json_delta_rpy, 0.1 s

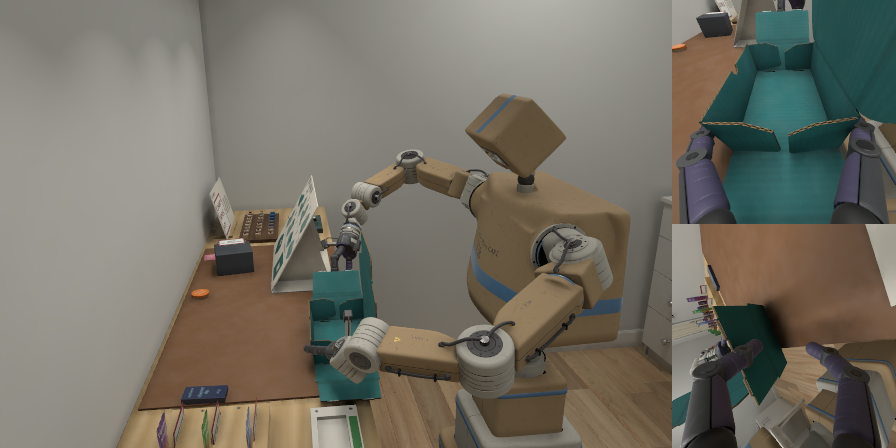R 448 -232 70, 29 71 -64, -41 -51 -75, 50, tips 0 -33 146, 0 34 147. L 465 88 47, -1 -91 -41, -100 1 0, 126, tips 0 82 143, 0 -85 141. Base. Camera 560 1185 693, -7 -95 -30, -100 8 -3

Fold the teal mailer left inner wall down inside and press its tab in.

{}
